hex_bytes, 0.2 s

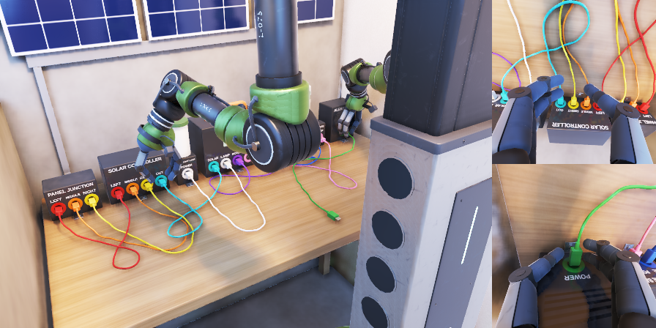R 359 543 1323, -22 97 -4, -73 -19 -66, 28, tips 0 -24 146, 12 22 146, -12 22 146. L -240 454 862, -8 99 14, -88 0 -48, 30, tips 0 24 146, 12 -23 147, -12 -23 147. Base. Camera 584, -2 45 89, 100 4 0

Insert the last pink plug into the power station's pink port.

80880D7E5800800800C9B8008008008008028068007F97FD800800800800800800C29800800800800800800800800800800800800
